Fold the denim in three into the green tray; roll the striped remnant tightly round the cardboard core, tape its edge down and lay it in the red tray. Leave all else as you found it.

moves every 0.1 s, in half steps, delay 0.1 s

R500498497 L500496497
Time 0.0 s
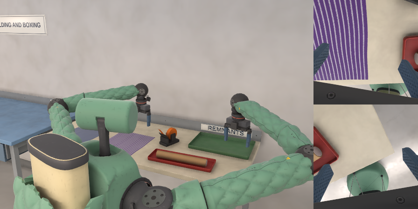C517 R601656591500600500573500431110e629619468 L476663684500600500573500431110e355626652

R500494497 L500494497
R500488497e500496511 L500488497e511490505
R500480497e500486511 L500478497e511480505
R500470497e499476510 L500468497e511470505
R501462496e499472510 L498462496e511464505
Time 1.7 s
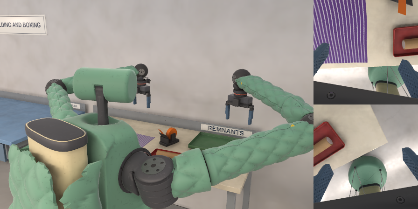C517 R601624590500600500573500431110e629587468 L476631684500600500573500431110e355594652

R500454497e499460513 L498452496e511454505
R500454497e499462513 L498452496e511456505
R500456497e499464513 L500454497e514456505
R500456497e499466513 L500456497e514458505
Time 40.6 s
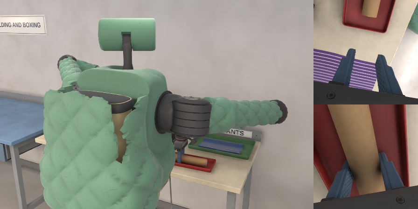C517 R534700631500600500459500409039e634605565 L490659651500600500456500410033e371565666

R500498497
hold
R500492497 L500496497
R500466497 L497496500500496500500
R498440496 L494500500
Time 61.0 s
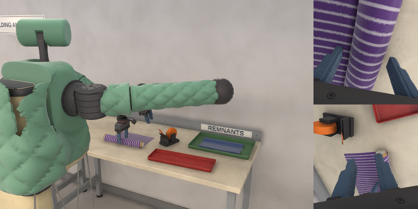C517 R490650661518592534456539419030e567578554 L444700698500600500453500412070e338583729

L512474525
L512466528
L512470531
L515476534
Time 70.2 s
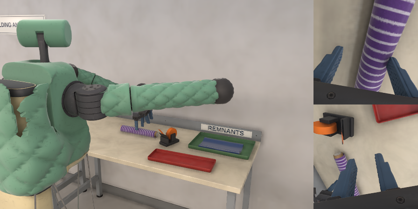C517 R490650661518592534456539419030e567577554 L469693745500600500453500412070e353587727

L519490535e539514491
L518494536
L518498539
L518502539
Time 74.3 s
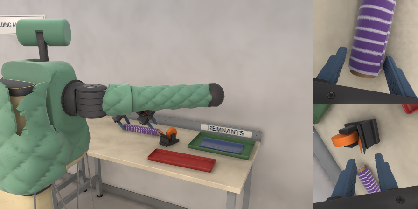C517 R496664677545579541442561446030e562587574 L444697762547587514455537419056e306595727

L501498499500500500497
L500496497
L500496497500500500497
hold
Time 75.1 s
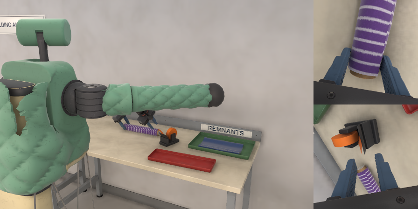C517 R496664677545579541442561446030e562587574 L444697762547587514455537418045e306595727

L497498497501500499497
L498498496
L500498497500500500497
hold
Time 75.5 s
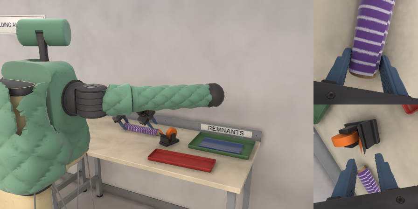C517 R496664677545579541442561446030e562587574 L444697762547587514455537419044e306595727

hold
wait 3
L501498496
R500498500
L501498496
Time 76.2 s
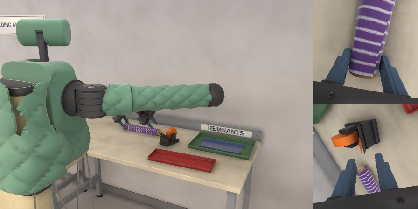C517 R496665677545579541442561446030e562588574 L444697762547587514455537419044e306595727

hold
hold
R516510507500500500495
R531522513500498500500
R536528518
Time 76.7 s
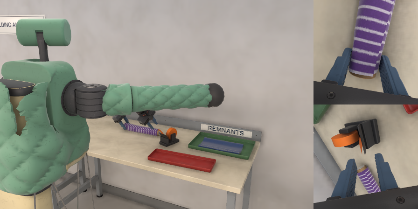C517 R497665678545579541442561446030e562588574 L444697762547587514455537419044e306595727

R531528516500496500497
R523528516
R517524514
R509514508
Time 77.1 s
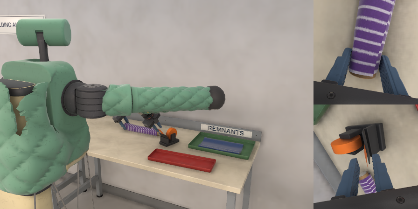C517 R504672682544579542443561445022e563590572 L444698762547587514455537419044e306595727

hold
hold
R499498499501500501495
R499498499
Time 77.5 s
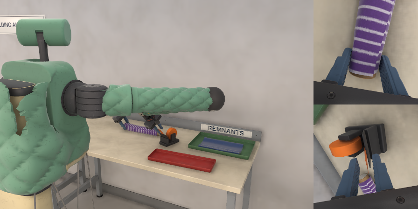C517 R506674683544579542443561445022e563592572 L444698762547587514455537419044e306595727

R500498497500500500495
hold
R499496499500500500497
hold
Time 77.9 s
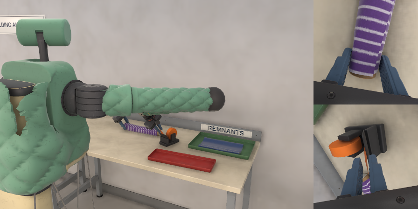C517 R506674683544579542443561445007e563592571 L444698762547587514455537419044e306595727

R499496499500500500497
hold
R499498499500500500497
hold
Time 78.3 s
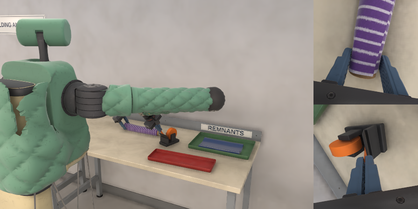C517 R506674683544579542443561445001e563592571 L444698762547587514455537419044e306595727

hold
R503486500501500499505e497494509
R503474503e500486506
R502456504e499480507
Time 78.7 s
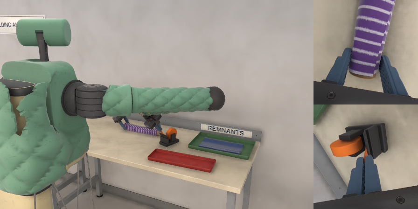C517 R506673684544579542443561445001e563590572 L444698762547587514455537418044e306595727

R493442507e499476510 Le517504502
R477444525501494499500e492480528
R460460548503488497500e483490553
R446478571503484497500e471494580
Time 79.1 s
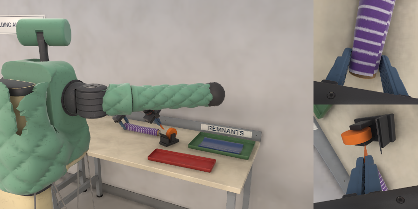C517 R502663689543578545446562444001e562586576 L444697761547587514455537418044e307594727

R436484588506480497500
R427486594506478497500
R427484591507480496500
R428492587507480496500e455504587
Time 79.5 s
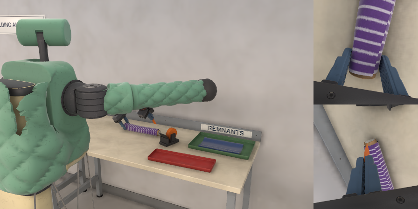C517 R491661706539576552454565439001e557585589 L444698762547587513455537418044e307594727

R434500584507482496500e451506586
R441510576507486496500
R449522568507490496500
R458536559508492497500
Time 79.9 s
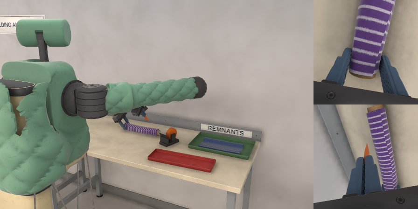C517 R477663725535572560464569437001e546587609 L444698762547587513455537419044e307594727

R463546553510496496500
R467554549510498496500
R468552545510500496500e453544552
R479534527e467532535
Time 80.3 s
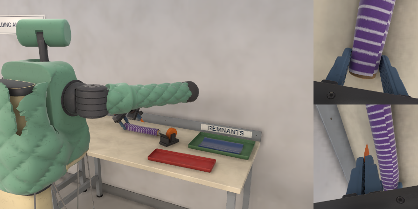C517 R469674737536567565468574441001e537596620 L444698762547587514455537418044e307594727

hold
hold
L501498496501500501500
hold
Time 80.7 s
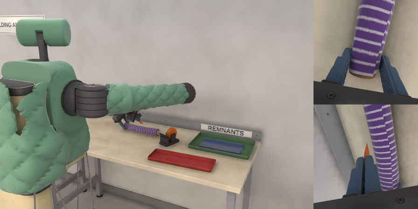C517 R468675738536566565468575442001e536597621 L444698762547587514455537419044e307594727

hold
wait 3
R503498497
hold
hold
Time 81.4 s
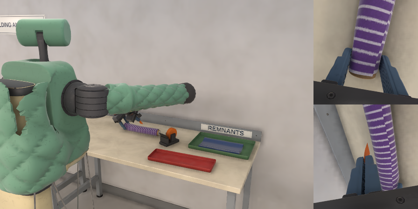C517 R469676738536566565468575442001e536597621 L444698762547587514455537419044e307594727

R501496496
hold
R501504499
R503518503
R503528503
R501530499
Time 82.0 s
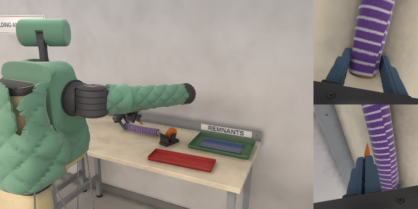C517 R469677738536566565468575442001e536598621 L444698762547587514455537419044e307594727

R498526493
R495522487
R493520485
R493520482
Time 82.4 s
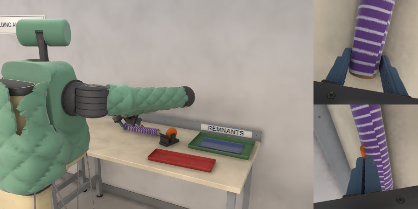C517 R469684738536566565468575442001e535602621 L444698762547587514455537419044e307594727

R495516487 L501498499493500504500
R501510499 L501500501482500510500
R506504508 L503500503471500516500
R507504510e490502510 L503502503468500519500
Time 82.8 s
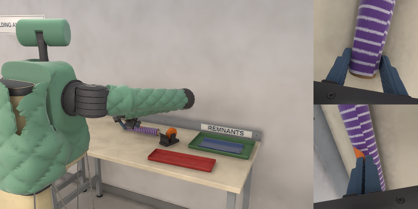C517 R468687736536566565468575442001e535605621 L444698762544589509454531417044e309594727

R506502508 L503502503466500518500
R506502508 L504502501466500518500
R506502508 L501500501466500518500e569530503
R506502508 L503500500468500519500
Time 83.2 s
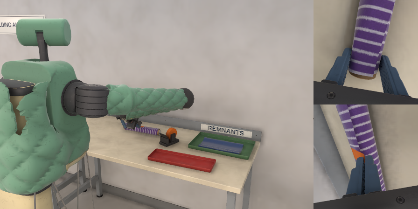C517 R469689738536566565468575442001e534604622 L445698763533594488452505412044e317597728

R506502508 L503500500468500519500
R506502508 L503498503468502519500
R507502507 L503498503469502518500
R507502507 L501496501469500518500e593534492
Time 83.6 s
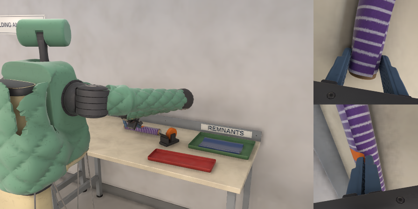C517 R470690741536566565468575442001e533605622 L446698765519591463453476415044e332602728

R504506507 L503494500475500515500
R503512506 L501496499482500510500
R504516504 L500496497490500504500
R506518506
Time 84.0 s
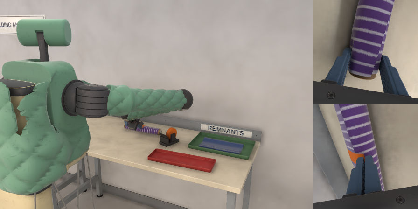C517 R471692743536566565468575442001e532607623 L446698765511585449456458421044e340605727

R503516503501500499510
R500512497501500499507
R498506493500500500514
R497506492
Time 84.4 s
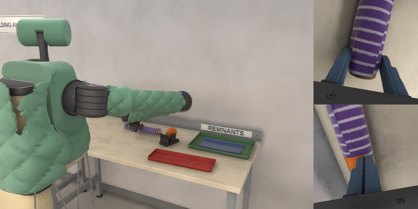C517 R472696744537566566468575442005e532609623 L446698765511585448456458421044e340605727

R497506492494500503500
R497506492485500507500
R498504493476500513500
R498504493473500516500e490482516
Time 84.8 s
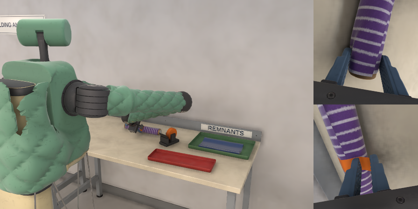C517 R471698742535570562466571439015e532609623 L446698765511585448456458421044e340605727

R498504493472500515500
R498504496472500515500
R498506496471500516500
R501506496471500516500
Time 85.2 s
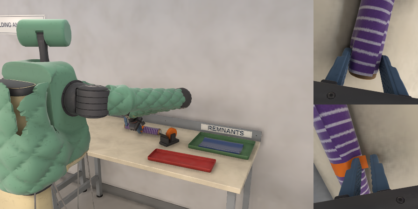C517 R471699742525586545458552425015e531604626 L446698765511585448456458421044e340605727

R498498490478500512500
R494480483
R493450485499500501514
R498424493
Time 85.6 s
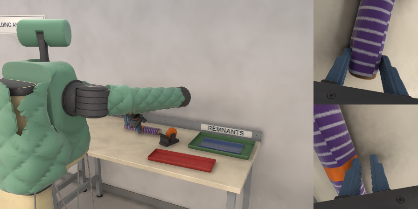C517 R470699740519592534455539419015e530603626 L446698765511585448456458421044e340605727

R503428500
R501458501
hold
hold
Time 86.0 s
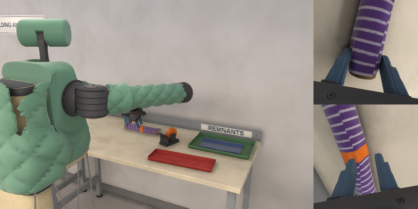C517 R470687740519592534455539420029e533597625 L446698765511585448456458421044e340605727

hold
hold
hold
R500496500497500503505 L498498496513500495500
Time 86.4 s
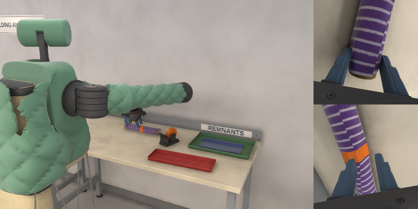C517 R470687740519592534455539420029e533597625 L446698765511585448456458421044e340605727

R500496503494500503510 L498500493525500488500
R499496504493500504500 L497500492529500484500e462488502
R497496503493498504504 L497500492529500484500
R500498503493500504500 L498500493531500485500
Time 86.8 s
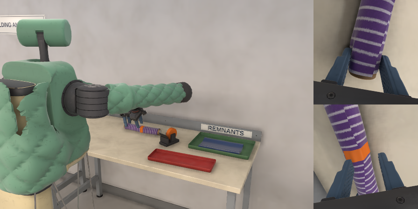C517 R470687741516594530455534418043e531597626 L446698764520592465453478415044e329600728

R503500503494500503505 L497500492529500484500
R502498504493500504500 L497500492531500482500
R502496504493500504504 L497500492531500482500e466494498
R500496503493500504500 L498500493531500485500
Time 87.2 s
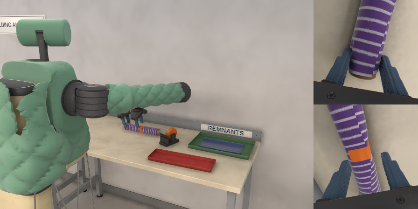C517 R470687742514596526454529416052e530597627 L445698763530594482451499413044e321598728

R500496503493500502505 L498500493531498485500
R500496503492500503500 L497500492532498484500
R499496504493500504504 L496498493531500485500
R499496504493500504500 L497498492531500485500e487496499
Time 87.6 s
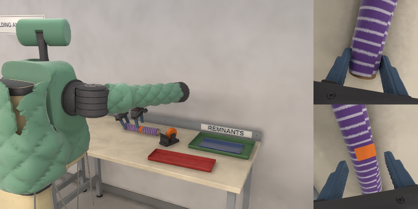C517 R470687744511597520453523415061e528597629 L445698762542591505453526416044e311593728

R500496503494500503500 L498498493528500485512e490498499
L498496493518500490500
hold
hold
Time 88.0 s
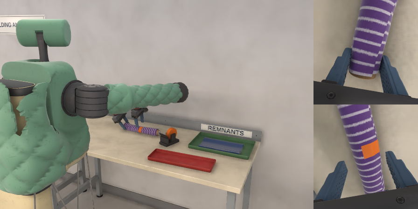C517 R469687744510598517453520414061e528598630 L444698762549586517456541420044e307592727

hold
hold
hold
hold
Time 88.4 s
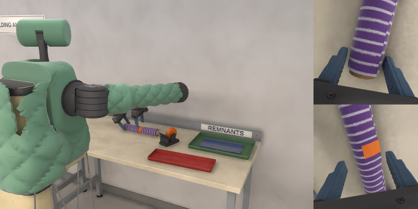C517 R470686744510598517453520414061e528598630 L444698762549586517456541420056e307592727

L498494496
L488474492
R501498499499500501500 L476452488
R501498499497500503500 L463442490499500504500
R500496500493500504500 L457448490496498510500
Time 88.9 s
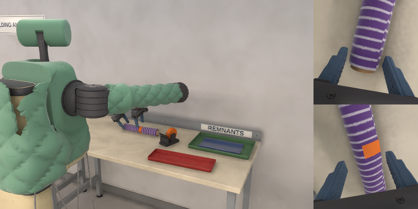C517 R470687745509598517453519414061e527598630 L441692760548586517456541420056e301588727

R503498503487500507500 L452452495493498519500e494466500
R504498507483500509500 L446462501489496526503
R509500508479500510500 L444464504488496530500
R506498508478500512503 L438464504487496534500
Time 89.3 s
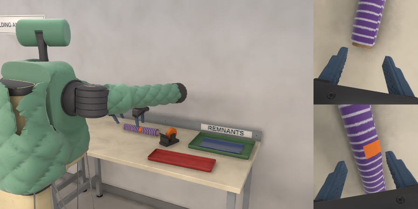C517 R470687746505599509452510413061e525599632 L432684760538591514453532418057e298581726

R506498508478500512500 L435464504487496534500e517466502
R504496507478500512500 L435462504487494534500
R506496508476500513500 L435462504487494534500
R507498507478500512500 L439464503485496533500
